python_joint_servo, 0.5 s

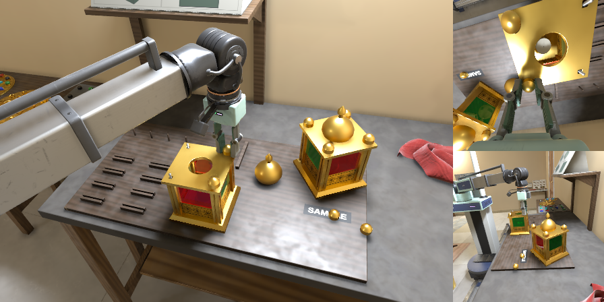R joints -59 94 149 149 0 -94 160, 441 646 175, 0 0 -100, -98 19 0, 24. Torso joints 662. Camera 628 131 659, -26 70 -67, 95 30 -6
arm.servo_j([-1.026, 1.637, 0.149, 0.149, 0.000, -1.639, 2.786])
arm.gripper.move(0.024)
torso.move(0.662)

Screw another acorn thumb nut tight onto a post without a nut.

arm.servo_j([-1.026, 1.636, 0.149, 0.149, 0.000, -1.638, 2.928])
arm.gripper.move(0.000)
